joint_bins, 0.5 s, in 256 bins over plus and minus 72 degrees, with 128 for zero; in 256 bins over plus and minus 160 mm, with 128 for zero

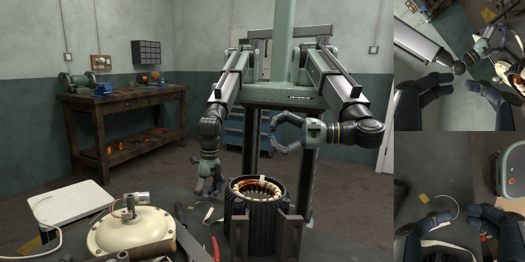R joints -14 71 240 0 -71 -158, 654 -18 18, 0 0 -100, -99 14 0, 22, tips 0 -20 130, 12 19 131, -12 19 131. L joints 24 70 169 80 -101 -152, 599 153 255, 17 -98 -9, 62 18 -77, 18, tips 0 18 129, 12 -17 130, -12 -17 130. Torso joints 692. Camera 1307 350 455, -81 -52 -26, -53 85 -1

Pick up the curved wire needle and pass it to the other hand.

128 126 132 128 130 128 44 128 128 128 128 128 128 128 128 128 128 128 128 128 128 128 37 128 128 128 128 128 128 128 128 128 128
